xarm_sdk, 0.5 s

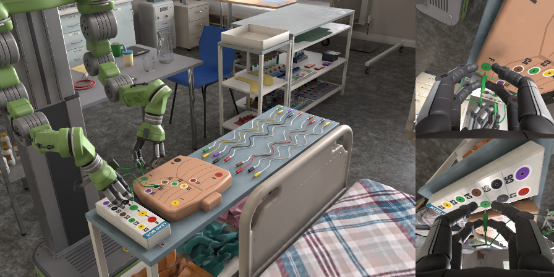R 591 -120 92, 20 42 -88, -91 42 -1, 23, tips 18 -20 146, 18 19 147, -18 12 145, -18 -10 145. L 491 44 92, 5 -37 -93, 91 39 -11, 23, tips 18 19 147, 18 -20 147, -18 -14 146, -18 9 144. Base. Camera 1508 -679 855, -62 63 -48, 73 69 -3
right.set_servo_cartesian([591.2, -119.6, 92.3, -179.4, 27.8, -114.4])
right.set_gripper_position(156)
right.move_thumb(18.4, -19.8, 146.5)
right.move_index(18.4, 19.4, 146.6)
right.move_middle(-18.4, 11.7, 144.8)
right.move_ring(-18.4, -10.3, 144.8)
left.set_servo_cartesian([491.3, 44.2, 92.3, -173.3, 20.6, 115.6])
left.set_gripper_position(154)
left.move_thumb(18.4, 19.3, 146.9)
left.move_index(18.4, -19.6, 146.7)
left.move_middle(-18.4, -13.5, 145.8)
left.move_ring(-18.4, 8.6, 143.6)
base.move(0.0, 0.0, 0.0)

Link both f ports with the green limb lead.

right.set_servo_cartesian([591.1, -119.2, 92.3, -179.4, 27.8, -114.4])
right.set_gripper_position(155)
right.move_thumb(18.4, -19.1, 146.4)
right.move_index(18.4, 19.5, 146.5)
right.move_middle(-19.4, -2.3, 138.8)
right.move_ring(-18.4, 4.4, 137.8)
left.set_servo_cartesian([491.2, 44.6, 92.2, -173.4, 20.6, 115.6])
left.move_index(18.4, -20.0, 146.6)
left.move_middle(-19.4, 4.1, 137.8)
left.move_ring(-18.4, -4.8, 137.4)
base.move(0.0, 0.1, 0.0)
